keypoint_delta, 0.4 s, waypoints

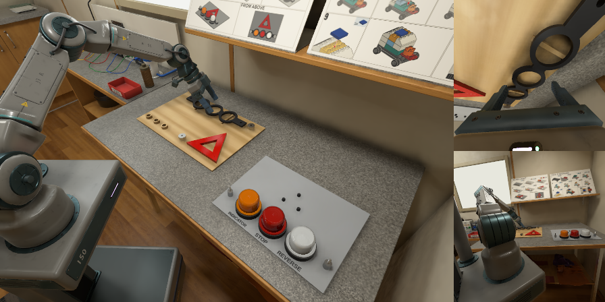R -86 523 847, 50 86 -9, 15 1 99, 92. Base. Camera 1355, -3 68 73, 100 5 0

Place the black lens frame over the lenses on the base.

R501525498499502501500500501 B500500500
